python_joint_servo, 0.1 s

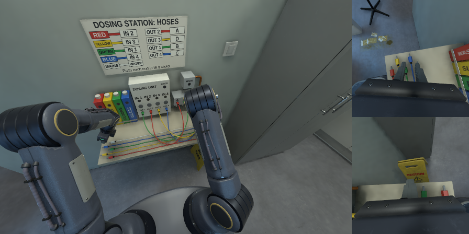R joints -23 55 -52 97 -28 20 109, 533 -407 46, 22 -53 -82, -97 -4 -24, 0. L joints -23 41 -26 96 -45 48 108, 522 297 105, 13 48 -87, 97 -26 0, 25. Torso joints 493. Base. Camera 51 -20 706, 66 -17 -73, -25 -97 0
right.servo_j([-0.398, 0.954, -0.907, 1.696, -0.481, 0.347, 1.894])
right.gripper.move(0.000)
left.servo_j([-0.394, 0.711, -0.461, 1.681, -0.788, 0.846, 1.883])
left.gripper.move(0.025)
torso.move(0.493)
base.move(0.000, 0.000, 0.000)

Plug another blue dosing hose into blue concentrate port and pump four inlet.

right.servo_j([-0.489, 1.008, -0.919, 1.709, -0.430, 0.383, 1.977])
right.gripper.move(0.024)
left.servo_j([-0.342, 0.802, -0.481, 1.620, -0.736, 0.846, 1.960])
